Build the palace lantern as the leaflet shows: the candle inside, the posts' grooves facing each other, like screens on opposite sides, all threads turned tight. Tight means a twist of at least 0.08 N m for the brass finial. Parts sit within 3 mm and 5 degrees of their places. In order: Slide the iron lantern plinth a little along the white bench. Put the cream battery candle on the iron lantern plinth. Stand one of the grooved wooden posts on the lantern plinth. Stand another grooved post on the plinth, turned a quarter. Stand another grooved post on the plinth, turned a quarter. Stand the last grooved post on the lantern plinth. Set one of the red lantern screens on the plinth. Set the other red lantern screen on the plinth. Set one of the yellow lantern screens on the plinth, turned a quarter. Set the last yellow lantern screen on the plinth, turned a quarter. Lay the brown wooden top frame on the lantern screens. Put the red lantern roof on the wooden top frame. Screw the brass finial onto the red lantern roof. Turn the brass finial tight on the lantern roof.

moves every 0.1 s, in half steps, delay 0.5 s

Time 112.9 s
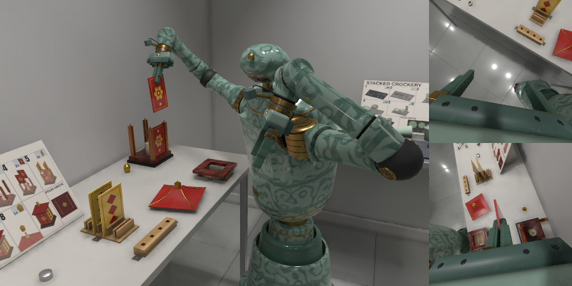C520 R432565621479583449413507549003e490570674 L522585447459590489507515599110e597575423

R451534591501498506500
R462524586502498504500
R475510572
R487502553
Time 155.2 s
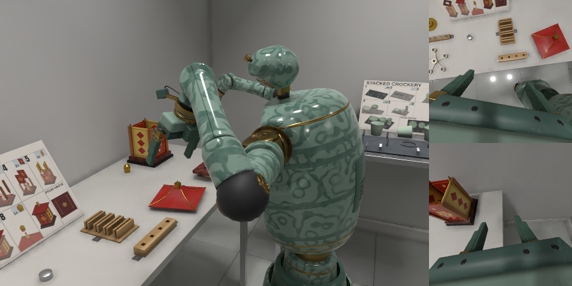C520 R475614690429568517524500597058e577588648 L468585452462591518569515571110e510575385

R508528420498460503500
R510530422498460503500
R510530422498462503500
R511530423498462503500
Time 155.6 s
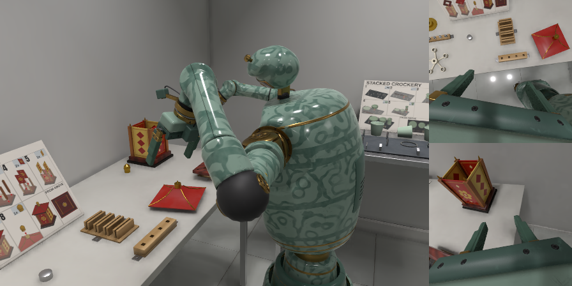C520 R476620674425566498497500600058e584591648 L468585452462591518569515571110e510575385

R511528423498460503500
R511528423498460503500
R511528423498462503500
R511528423498462503500
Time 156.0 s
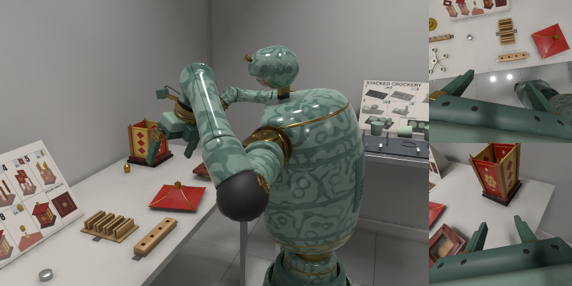C520 R477627658427564477470500595058e586593647 L468585452462591518569515571110e510575385

R512528421498462503500
R513528424496462502500
R513528427496462502500e471512498
R512526431496464502500
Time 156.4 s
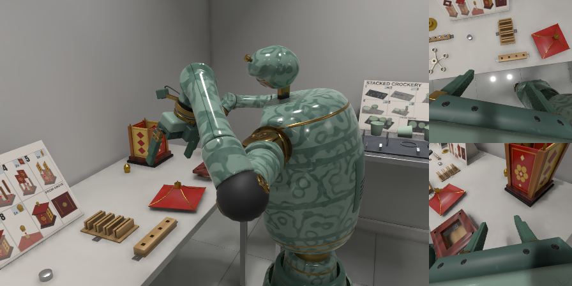C520 R480633642435562457445500583058e585596647 L468585452462591518569515571110e510575385

R512522439499468502500
R511518453499476502500
R508512466497482500500
R504508478498490499500
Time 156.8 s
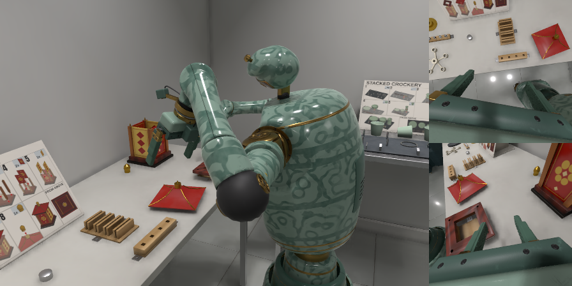C520 R482639626447560440425500566058e582600647 L468585452462591518569515571110e510575385

R503504490500494500500
hold
hold
hold
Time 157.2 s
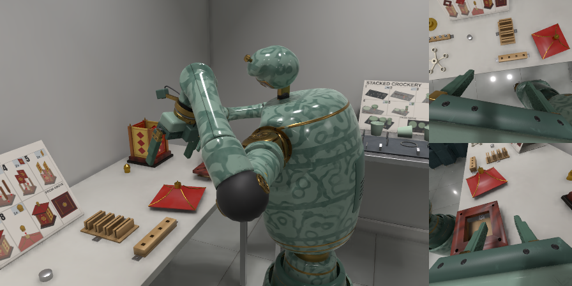C520 R484644614461558428412499547058e577602646 L468585452462591518569515571110e510575385

R499516492
R499534482
R497542475
R496540472498498499500
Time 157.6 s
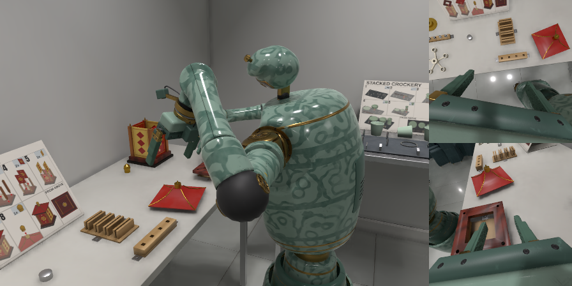C520 R485645611465557426409500542058e575603646 L468585452462591518569515571110e510575385

R493530472
R493522477500500500500
hold
R498502496
